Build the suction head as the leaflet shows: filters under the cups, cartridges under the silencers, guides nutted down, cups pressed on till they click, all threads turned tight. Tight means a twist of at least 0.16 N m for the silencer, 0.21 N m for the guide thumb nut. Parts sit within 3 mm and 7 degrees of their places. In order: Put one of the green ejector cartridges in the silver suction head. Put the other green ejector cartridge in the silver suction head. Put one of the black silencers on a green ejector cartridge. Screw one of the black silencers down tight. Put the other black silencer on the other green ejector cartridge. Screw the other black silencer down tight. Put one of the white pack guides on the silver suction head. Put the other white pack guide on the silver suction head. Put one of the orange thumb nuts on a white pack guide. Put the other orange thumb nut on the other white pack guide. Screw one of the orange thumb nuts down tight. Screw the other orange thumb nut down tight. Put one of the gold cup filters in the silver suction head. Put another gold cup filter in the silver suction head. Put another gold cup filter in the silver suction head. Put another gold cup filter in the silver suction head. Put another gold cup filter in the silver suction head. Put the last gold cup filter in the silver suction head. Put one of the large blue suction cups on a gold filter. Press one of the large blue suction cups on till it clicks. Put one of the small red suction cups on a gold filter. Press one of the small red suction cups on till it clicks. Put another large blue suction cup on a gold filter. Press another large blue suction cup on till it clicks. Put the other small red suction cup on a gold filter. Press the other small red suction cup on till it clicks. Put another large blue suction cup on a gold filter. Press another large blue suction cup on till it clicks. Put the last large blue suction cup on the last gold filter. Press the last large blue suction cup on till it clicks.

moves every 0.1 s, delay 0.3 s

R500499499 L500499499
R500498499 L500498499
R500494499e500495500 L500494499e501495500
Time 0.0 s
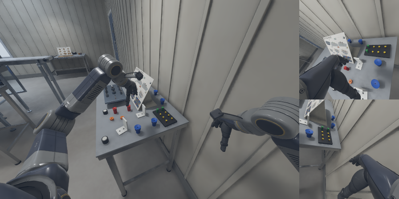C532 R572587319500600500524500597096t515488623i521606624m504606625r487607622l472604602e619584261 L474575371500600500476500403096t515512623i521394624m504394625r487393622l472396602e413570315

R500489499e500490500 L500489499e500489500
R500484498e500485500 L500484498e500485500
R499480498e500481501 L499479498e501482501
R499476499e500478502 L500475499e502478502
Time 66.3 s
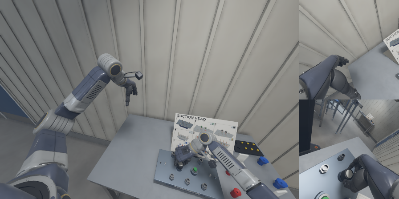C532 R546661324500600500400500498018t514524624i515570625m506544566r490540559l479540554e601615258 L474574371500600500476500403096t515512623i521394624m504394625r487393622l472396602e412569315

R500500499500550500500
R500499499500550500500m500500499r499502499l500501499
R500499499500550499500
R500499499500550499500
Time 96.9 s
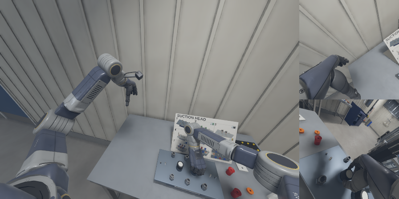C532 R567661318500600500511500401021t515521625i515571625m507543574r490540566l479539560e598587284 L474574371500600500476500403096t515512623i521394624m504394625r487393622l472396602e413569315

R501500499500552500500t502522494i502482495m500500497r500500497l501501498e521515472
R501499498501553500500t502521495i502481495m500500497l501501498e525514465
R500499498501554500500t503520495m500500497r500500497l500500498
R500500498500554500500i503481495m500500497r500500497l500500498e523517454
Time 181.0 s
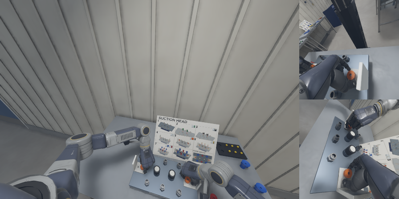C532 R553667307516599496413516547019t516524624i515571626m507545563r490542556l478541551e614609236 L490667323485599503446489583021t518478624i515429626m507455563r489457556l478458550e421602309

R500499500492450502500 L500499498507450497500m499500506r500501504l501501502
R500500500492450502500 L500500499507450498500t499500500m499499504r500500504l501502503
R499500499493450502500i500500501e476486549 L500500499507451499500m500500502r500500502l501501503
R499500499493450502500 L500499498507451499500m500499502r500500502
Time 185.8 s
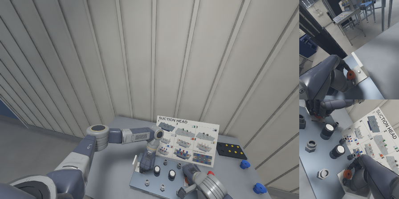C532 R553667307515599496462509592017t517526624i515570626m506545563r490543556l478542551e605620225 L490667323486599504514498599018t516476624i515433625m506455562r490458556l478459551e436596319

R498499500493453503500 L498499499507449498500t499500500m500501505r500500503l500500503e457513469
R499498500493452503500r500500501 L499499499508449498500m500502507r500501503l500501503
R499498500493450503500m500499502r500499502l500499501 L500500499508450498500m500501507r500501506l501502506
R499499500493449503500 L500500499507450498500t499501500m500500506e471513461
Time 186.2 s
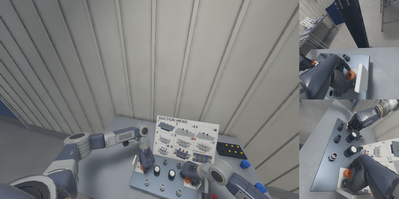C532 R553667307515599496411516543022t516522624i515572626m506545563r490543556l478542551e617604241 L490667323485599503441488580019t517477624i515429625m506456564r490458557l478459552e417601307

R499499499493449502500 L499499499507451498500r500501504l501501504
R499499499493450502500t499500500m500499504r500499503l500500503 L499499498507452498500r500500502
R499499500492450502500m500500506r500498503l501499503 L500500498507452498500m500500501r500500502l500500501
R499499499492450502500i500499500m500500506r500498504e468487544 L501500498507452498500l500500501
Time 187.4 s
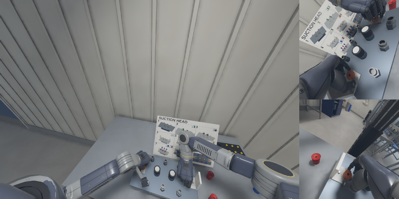C532 R553667307514599496470501405021t516522624i515571626m506543574r490539564l479538558e597594282 L490667323486599504428493431020t515478624i515429626m507457574r490460566l478461560e409624268

hold
R501500499501501500500i500493499 L500499499500501501500t500496500i500506500
R501500499501502500500t499501500i500496499 L500499499500502501500t500497500i500501499
R500499499501506500500t500507498i501490497m500500499r500500499l500500499 L500500499499506500500t500498500i501506499
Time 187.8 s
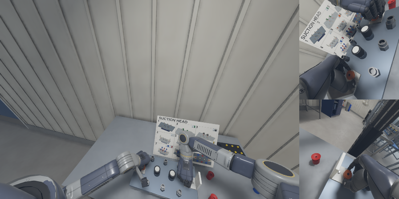C532 R553667307514599496470501405016t516525624i515567626m506543574r490540566l479539559e597594282 L490667323486599504428492431016t515475624i515432626m507457574r490460566l478461560e409624268

R500499499502512499500t501513496i502484495m500500497r500500497l500500497 L500500499498512500500t500492498i501512497m500500498r500500498l501499498e493492510
R500500499503523499500t502517495i503481494l501500497e514503486 L500500498497522501500t501486496i503518495m500500497r500500497
R500500499505537499500m500500497r500500497 L499501498495535502500t501484495i503518494m500500497r500500497l501500497
R500499500507546499500m500500497r500500497l501501498e528510463 L499500498493543502500i503519494m500500497r500500497l501500497e488464545
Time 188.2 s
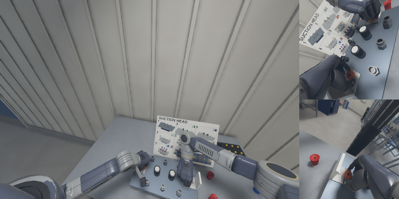C532 R553667307515599497460503408014t515526624i515566625m506543573r490540564l478539558e599595280 L490667323486599503421491439014t516474624i515433626m507457573r490460566l479461559e407622271

R501499500508548498500m500500497l500500498 L500499498493544501500t500485496m500500497r500500497
R501499499508549498500m500500497r500500497l500500498e524511455 L500499498493545501500m500500497r500500497l500500498
R501499499508549498500t503516496m500500497l500500498 L500499499493547502500m500500497r500500497l500500498
R502499499507548498500m500500497r499501497l500501498 L500500499493548502500
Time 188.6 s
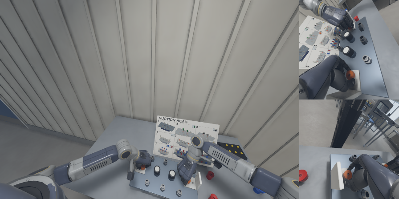C532 R553667307514599496414511451013t514526624i515565625m507544569r491540561l479540555e610599265 L490667323485599504401486494013t516473624i515434625m507457569r490460562l479460555e402608288

R502500499507548498500e509510456 L500499499493548502500i503518495m500500497r500499497l500499498
R502500499507547497500t504517496m500500497l500501498 L500499499493548502500
R502500498507545497500 L500500499493549502500
R501500498507544497500i502483495m500501498r500501499 L500499499493549502500m500499498r500499499l500499499e545488529
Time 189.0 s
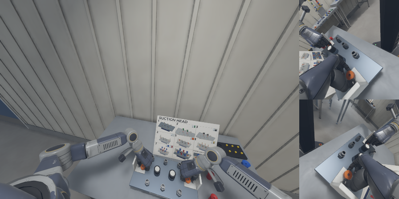C532 R553667307514599496404514523013t514526624i515565625m507544566r490541558l479541553e617604244 L490667323486599504423487562013t516474624i515435625m507457566r490460559l479460553e413600305

R501500497507544497500e475535467 L500499499493548502500
R501500497507546497500 L500500499494548502500
R501500498506548497500t502516495r500502499 L500500498494549502500m500499500r500499499l500499499e544489515
R501499498505537497500 L500499498495538502500
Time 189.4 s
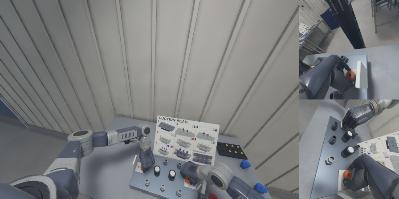C532 R553667307513599496441511580013t516527624i515566625m507544563r490541557l478541551e611614228 L490667323486599503486495599013t516473624i515435626m507456563r490458557l478459552e431595317

R500499498503518498500 L500499499497518501500
hold
hold
hold
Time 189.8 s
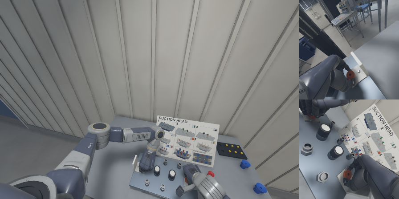C532 R553666307513599497489504599013t516527624i515566626m507545563r490543556l478541551e597627221 L490667323486599503538502592013t517473624i515435626m507455563r490458556l478458551e444592322

hold
hold
L501499498
Lt498484496i503518494
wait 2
Re492504497
Re481510492
Re475513489
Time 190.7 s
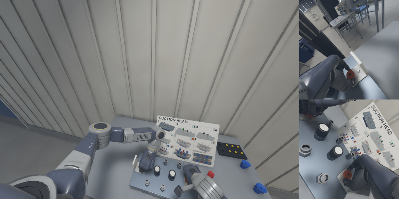C532 R553667307514599497489505599013t516527624i515566626m507545563r490543556l478541551e597627221 L490667323486599503538502592013t517473624i515434626m507455563r490457556l478458551e445592321

Re473513490
Re475511492
Lt497484495
hold
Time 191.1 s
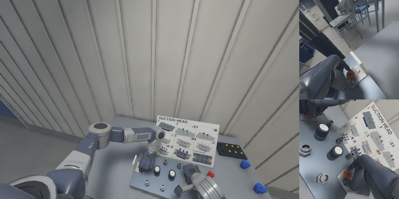C532 R553667307514599497489505599013t516527624i515566626m507545563r490543556l478541551e587632216 L490667323486599503538502592013t517473624i515434626m507455563r490457556l478458551e445592321

hold
hold
Le500508496
Rt500515495i503481494l500501500 Le499515493
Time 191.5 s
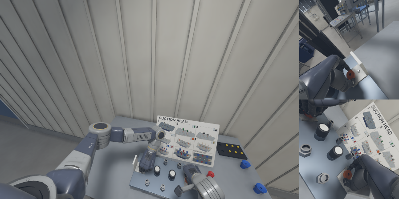C532 R553667307514599497489505599013t516527624i515566626m507545563r490543556l478541551e584633215 L490667323486599503538502592013t516473624i515434626m507455563r490457556l478458551e445592321

Le500513494
hold
hold
R501499498500499500500t500511498i502487497 L501499498500499500500t498489497i502513496
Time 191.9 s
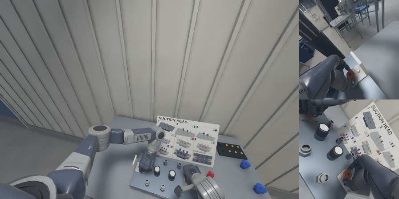C532 R553667307514599497489505599013t516527624i515566625m507545563r490543556l478542551e585633215 L490667323486599503538502592013t516473624i515434626m507455563r490457556l478458551e444597319

R501500498499496500500t500503499i500496499e498502501 L501499498501496500500t499497499i500504499
R500500498498489500500t500499500i500501500e502500502 L501499498502489500500t500501500i500499500e495495502
R500501498496473501500t500498500i500502500 L501499498504472499500t500502500i500498500e481496499
R501501498494458501500t499497500i500502500 L500500499506457499500t500503500i500497500
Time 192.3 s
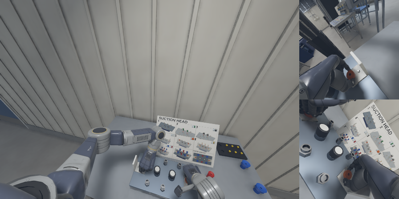C532 R553667307514599497488505599014t516527624i515566626m507545563r490543556l478542551e585633215 L490667323486599503537502593014t516473624i515434626m507455563r490457556l478458551e443597319

R501500499493452502500t499497500i500502500 L499500499507451498500i500497500e458512482
R499500499492451502500t500499500 L499500499507450498500t501502500i500497500
R498500499493451502500 L499499499507450498500
R499499499493451503500i501499499 L499499499507450498500
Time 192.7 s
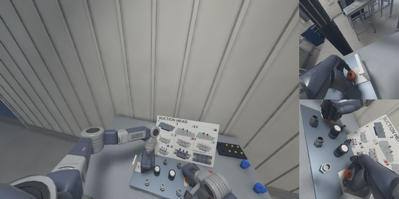C532 R553667307515599497444511582018t516524624i514570626m507545563r490543556l478542551e597627222 L490667323485599504489495599019t515477624i515431626m507455563r490457556l478458551e430598316

R499498499493451503500i501500499m500499503r500499502l500499501 L499499500508450498500t500499500i500499500m500501504r500502502l500501501
R500499500493451502500t500499500m500499505l500500503 L499499499508451498500t499499500m500502507r500502506l501503503
R500499500493451502500i500501500m500499505 L499499498507451498500m500502507l501502506
R500499499493452502500m500500506r500497504l500499503 L500500499507450498500m499500506l500501504
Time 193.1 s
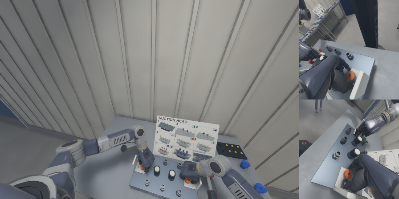C532 R553667307515599496403515521019t516524624i515571625m507545563r490543556l478542551e608615242 L490667323485599503424486563021t516478624i515429626m507455563r490458556l478458551e413607300

R500500499493452502500m500500505r500498506 L500500499508450498500m499499504r500500502l500500502
R500500499493451502500m499500504l501497504 L500499498508451498500m500500502r500500502l500500502
R500499499493451502500m499500503r500501503l501498503e477481544 L500499498507451499500m500500502
R500499499494457501500r500500502l501499503 L500500499506455499500r500500502
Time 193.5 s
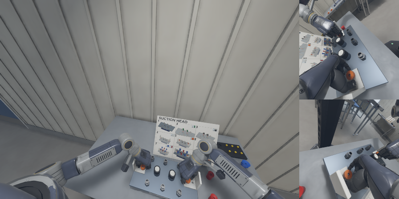C532 R553667307515599497415511448020t516523624i515571625m507543570r490540560l478541555e605607264 L490667323485599503401485491020t515477624i515428626m506457572r490460562l478460556e406616280

R500499500496475501500r500500502 L500499500504473499500r500500502l500500502
R500500499499492500500 L500500499502491501500
Rl500500501 Lr500500501
hold
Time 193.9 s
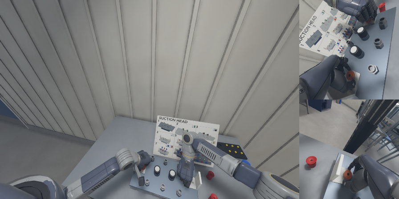C532 R553666307514599497466502406020t516523624i515572625m506543574r490540565l479539558e596601278 L491666323487599503429493430020t515477624i515428626m506457574r490460564l478460558e413628264

hold
L499500498
L499500498
hold
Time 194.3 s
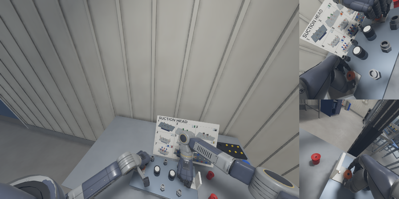C532 R553667307515599497469502405020t516523624i515572625m506543574r490540566l479539560e596601278 L490667323485599503431492428020t515477624i515428626m506457574r490460566l478460559e413628264

L499500499
hold
L500500499
Lt500501500i500503499
Rt500503500i500492500 Lt500496500i500507499
Ri500490500 L500500499500501500500
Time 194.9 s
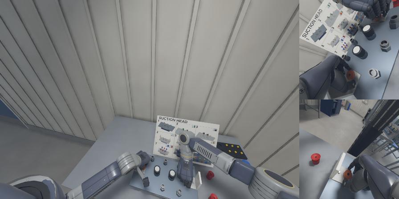C532 R553667307515599497468502405020t516523624i515572625m506543574r490540566l479539560e596601278 L490667323485599503431492428020t515477624i515429626m506457574r490460566l478460559e413628264

R500500499500501500500i500496500 L500500499500502500500
R500500499500502500500t499499501 L500499499500502500500t500501500i499500500
R500499499501507500500t500505499i501493498m500500499l500500499 L500499499499506500500t500495499i501507499m500500499r500500499l501500499
R500499499502513500500t501512497i502486496m500500497r500500497l501500497 L500500499498512500500t501488497i502513496m500500497r500500497l501500498
R500500500504524499500t501517496i502483495e513505484 L499500498496524501500t501484496i503517495l501500497e486484520
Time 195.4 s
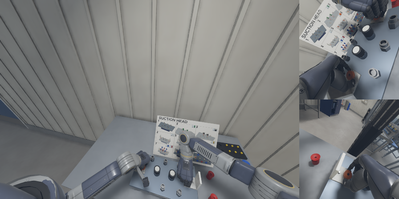C532 R553667307515599496467501406016t515524624i515567626m506543574r490540566l479539560e596601278 L490667323485599504430492429016t516475624i515432625m506457574r490460566l478460559e413627264

R501500499506537498500m500500497r500500497l501501497 L499501497494538502500m500500497r500500497
R501499499507545499500t502515496i502483495m500500497r500500497l501501497 L500500498493546502500m500500497r500500497l500500498
R500499499507547499500m500500497e519517456 L500499499493548501500m500500497l500500498
R501500500507547498500m500500497r500500497l500500498 L500500499493548501500t501485496m500500497r500500497l500499498e506475545
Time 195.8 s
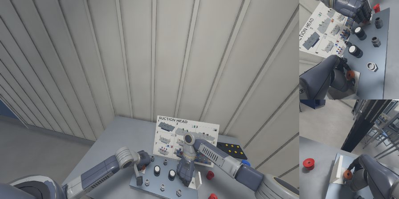C532 R553667307515599497435507424013t514527624i515565625m506543571r490540563l479539556e602604270 L490667323485599503409487460013t516473624i516433625m506457571r490460563l479460557e407620274

R501500499507547498500m500500497r500500497l500500498 L500500498493548501500m500500497l501499498
R501500499508548498500 L500499498492549502500m500500497r500499497l500499498
R501500499508548498500t503516496m500500497r500501498l500501498 L500500499492549502500
R502500499507547498500e489520454 L500500498493548502500m500499497r499499498l500500498
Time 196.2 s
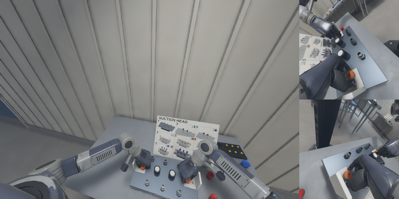C532 R553667307514599496403513477013t514526624i515565625m506543567r490540560l479540554e608610255 L490667323485599504404485523013t516473624i516434625m506457567r491460560l479460554e406610289

R502500498506547497500 L500499498493548502500
R501500498506547497500m500501499r499501499l500501499 L500499498493549502500t500490498i500510498r499499499l500499499e544483532
R501501498507547497500 L500499498493549502500t500491498i500508498m500499499l500499499
R501501497507547497500 L500500498493548502500t500489497i501510497r500498499
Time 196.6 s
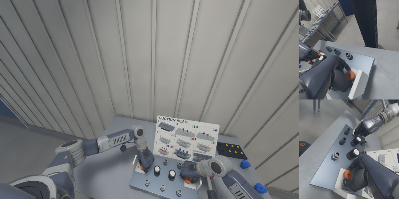C532 R553667307513599496419513557013t515526624i515565625m506543564r491541557l479541552e603622228 L490667323486599503453490588013t516473624i516434625m506456563r490459557l479459552e423602310

R501500497506547497500m500501499r500501499 L500500498493548502500t500487497i502512497e542488515
R501499498505535498500 L501499498495536501500t499485496i502513496
R501499498502516498500 L501500498498516501500t499484496i503515496
L500500498
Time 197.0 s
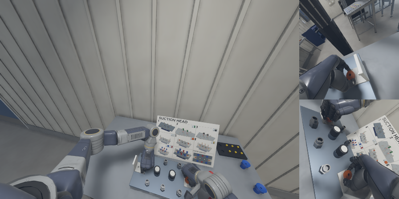C532 R553667307513599497468507595013t515527624i515566625m506544563r490542557l478542551e591630217 L490667323486599503517499599014t517474624i515435625m506455562r490457556l478458551e437597318

Lt498485496
Rt502514496i503484495r500501500
R500500498500497500500t501507498i501492498 L500500498501497500500t499493498i501507498
R500500498499493500500t500499500i499500500r500499500 L500500498501494500500t501500500i499500500
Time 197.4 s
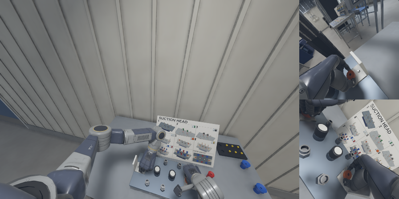C532 R553667307514599497491504600014t515527624i515565625m506545563r490542556l478542551e584633215 L490667323485599503539503592014t518473624i516434625m506455562r490457556l478458551e445595320

R500501498496481500500t499498500i499502500r500499500 L500500499503481499500t500502500i500498500
R500501498494465501500t499497500i500502500 L500500499506463498500t500502500i500497500e471508491
R500501498493454502500t500497500i501502500e536483520 L499500499507453498500t500502500i500497500
R499500498493451502500 L499500499507450498500i500498500
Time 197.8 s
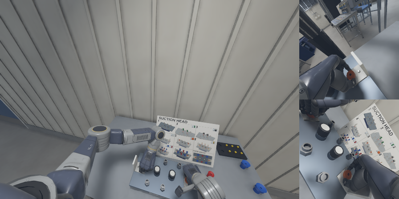C532 R553667307515599496477507597017t516525624i515568626m506545563r490542556l478542551e586632216 L490667323485599504526500597017t518475624i516433626m506455562r490457556l478458551e441596320

R498500498493451503500 L499500500507450498500e456514474
R499500499492451503500t500499500 L499499500507450498500
R500499500493451503500 L499499499508450498500t500499500i500499500m500501503r500501502l500501501e460515465
R499499499493451503500 L500499499508450498500t499500500m500501506r500503504l501503503
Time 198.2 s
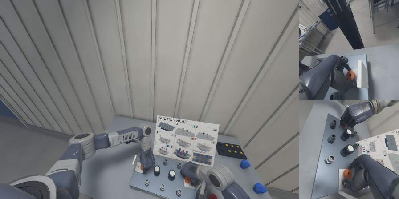C532 R553667307515599496419514557021t516522624i515571626m506545563r490542556l478542551e603623228 L490667323485599503454490588020t518477624i516430626m506455562r490457556l478458551e423602311

R499499499493451502500 L500499498507450498500t498500500i499499500r500501505l501502505
R499499499493451502500 L499499498507450498500m500500506r500501503
R499499499493451502500m500500501r500500501l500500501 L499500499508451498500m500500506r500500502l500500502
R500499500493452502500m500499503r500499502l500499502 L500500499508452498500r500500502l500500503
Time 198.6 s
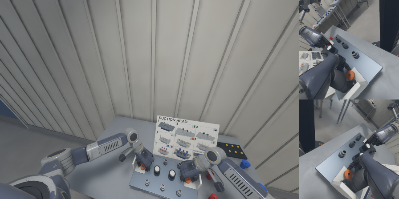C532 R553667307515599496402514485021t516522624i515570626m506545563r490542556l478542551e608612250 L490667323485599503406485529019t517477624i516429626m506456568r490459560l479461554e408609294

R500499500493452502500i499501500m500498507r500499504l500499503e479480545 L501500498507451498500t499501500r500500502
R500500499493452502500t499500500m500498507r500499503l501497504 L500500498507451498500m500500501r500500502l500500503
R501500499495465501500i500501500m500500506r500499506l501499505 L500499499506464499500m500500501r500500502
R501500499498485500500m500500502 L500499499503484500500r500500502
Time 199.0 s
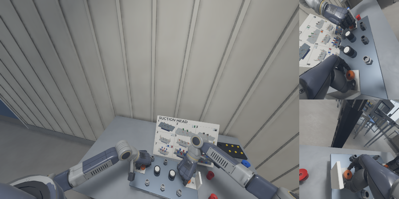C532 R553667307514599496438506422020t516522624i515570626m506544566r490541558l478541553e601604271 L490667323486599503411489456020t516477624i515429626m506456573r490459563l478461558e406620273

Rm500500502r500500504l500500503
R500500499500500500500m500500502 L500501499r500501501
Ri500499500m500501503r500500502l500500502 Li500502500r500501501
Rt500505500i500495500 Lt500496500i500506500
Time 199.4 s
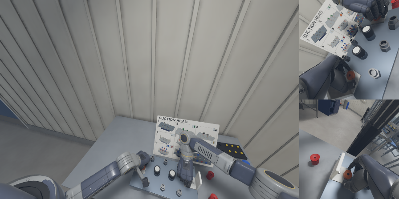C532 R553667307514599496466502406021t515522624i515572626m506543571r490540564l479539558e596601278 L490667323486599504430493429020t515478624i515429626m506456574r490459565l478461559e412627264

hold
R500499499501502500500i500494500 L500499498500501500500t500496500i500506500
Rt500499500i500498500 L500500499499502500500t500501500i500503499
R500500499501506500500t501506499i501492498m500500499r500500499l500500499 L500500499499507501500t500494499i501509498m500500499r500500499l501500499
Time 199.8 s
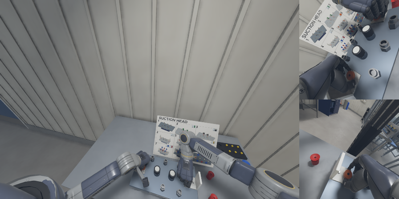C532 R553667307514599496466501406016t515525624i515569626m506544574r490540566l479539560e596601278 L490667323486599504430493429016t515476624i515433626m506456574r490460566l478461559e412627265

R500500499502513500500t501513497i501486496m500500497r500500497l500500497 L499500498498513501500t501487497i502515496m500500497r500500497l501500497
R500500499503524499500t501517495i502482494l501500497e513505484 L499500498496524501500t501483495i503518494
R500499499505536498500m500500497r500500497 L499501498494537502500t501485496m500500497r500500497l501500497
R500499499507544498500t503516496i503483495m500500497r500500497l501501498 L499500498493545502500t501484496i503519494m500500497r500500497
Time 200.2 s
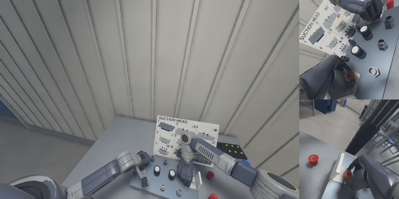C532 R553667307514599497456503410014t515526624i515566625m506544573r490540565l478539558e598602275 L490667323485599503423491437014t515474624i515434626m507456573r490460565l479461558e410625268

R500499499507546499500m500500497l500500498e519516456 L500499498493547501500m500500497l501499498e497468546
R501499499507546499500m500500497r500500497l500500498 L500499499493548501500m500500497r500500497l500500498
R501499499507546498500t503517495m500500497r500500497l500500498 L499500499493549501500m500500497l500500498
R501500499507547498500 L499500499493549502500t500483495m500500497r500499497l500500498
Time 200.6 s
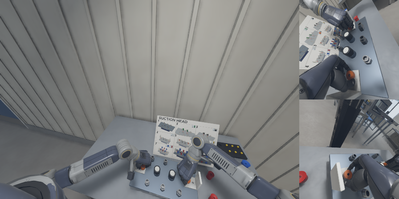C532 R553667307514599496417510446013t514527624i516566625m506544569r490540562l479540556e604606265 L490667323485599503402485486013t516473624i515434625m507456569r490460561l479461555e404614281

R501500499507547498500m500500497r500501497l500501498e497519453 L499499499493549502500
R501500498507546497500 L500499499493549502500m500500497l500499499
R501500498507546497500 L500500499493548502500
R501500498506546497500t504517495i501483495m500501498r499501499l500501499 L500500499493548502500m500499498r499499499l500499499e545485530
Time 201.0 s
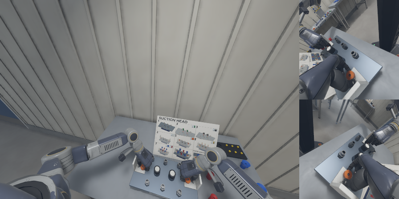C532 R553667307513599496404514524013t514527624i516566625m506544566r491540558l479540553e607617238 L490667323486599504425487565013t516474624i515435625m507456565r490460558l479460552e414603304

R500500498506546497500 L500499499493549503500
R500500498506546497500 L500499499493549503500
R501500498506546497500r500502499 L501500498493548502500r500498499l500499499e542488515
R500499498505534498500 L501500498495536501500
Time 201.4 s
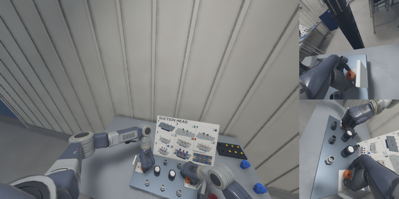C532 R553667307514599496443511581014t515527624i515566625m506545563r490541557l478542552e596627221 L490667323486599503490495599013t516473624i515435625m507455563r490459557l478459551e433598317

R500498499503515499500 L500499498498516501500
R500499499 Lt497485496
L500500498500500500500
hold
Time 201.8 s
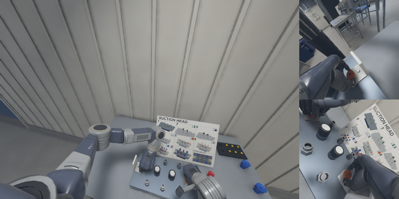C532 R553667307514599497488505599014t516527624i515566625m506545563r490543556l478542551e585633215 L490667323485599503540503592013t517473624i515434626m507455563r490457556l478458551e445594321

Rt501516495i503484495
R500499498499498500500t500508498i501492498 L500499498500498500500t498493499i501509498
R500499498499494500500t500499500i499500500 L500500499501494500500t501500500i500499500
R500500498497481500500t500498500i500501500e510495504 L500500499503480499500t500501500i500498500
R500501498494465501500t500497500i500502500 L500500498506463499500t500503500i500498500
